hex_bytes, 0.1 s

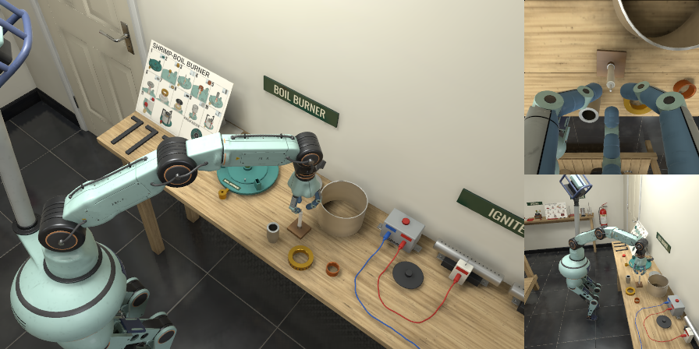R 123 1190 881, 1 100 1, 36 0 -93, 25, tips 0 -21 147, 17 10 147, -18 10 147. Base. Camera 1330, 0 76 64, 100 0 0

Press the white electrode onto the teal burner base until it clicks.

8007F885C800800800D31800800800800800800800800800800800800
